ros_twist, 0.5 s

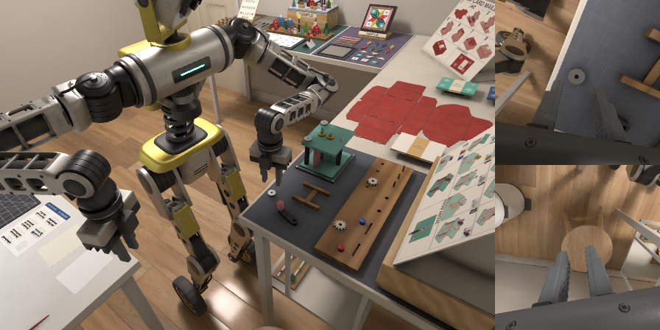R 301 -358 194, 0 0 -100, -50 87 0, 20. L 293 81 67, 0 0 -100, 95 30 0, 34. Base. Camera 763 -420 715, -57 50 -65, 71 70 -8

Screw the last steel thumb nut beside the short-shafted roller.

right_twist: {linear: {x: 0.000, y: 0.000, z: 0.000}, angular: {x: 0.00, y: 0.00, z: 0.00}}
right_gripper: {position: 0.020}
left_twist: {linear: {x: 0.000, y: -0.004, z: -0.022}, angular: {x: 0.00, y: 0.01, z: 0.04}}
left_gripper: {position: 0.034}
cmd_vel: {linear: {x: 0.000, y: 0.000}, angular: {z: 0.000}}
